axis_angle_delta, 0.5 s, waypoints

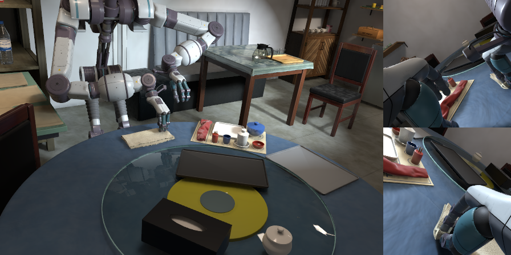R 636 100 23, 10 0 -99, 99 6 10, 0, tips 22 48 152, 30 69 154, 6 68 153. L 516 265 125, 44 3 -90, -90 -5 -44, 56, tips 21 -20 153, 30 -96 154, 6 -96 154. Base. Camera 2048 -608 794, -76 48 -43, 49 86 9

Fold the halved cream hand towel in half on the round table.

right position: -0.2 -0.1 0.3; rotation: 0.20 0.97 -0.12 0.1; thumb: 0.2 1.6 -0.5; index: -0.1 -1.2 -0.5; middle: 0.1 -0.5 -0.1
left position: 0.0 0.0 0.0; gripper: 5.6; thumb: 0.0 0.0 0.0; index: 0.0 0.0 0.0; middle: 0.0 0.0 0.0
base: 0.0 0.0 0.0
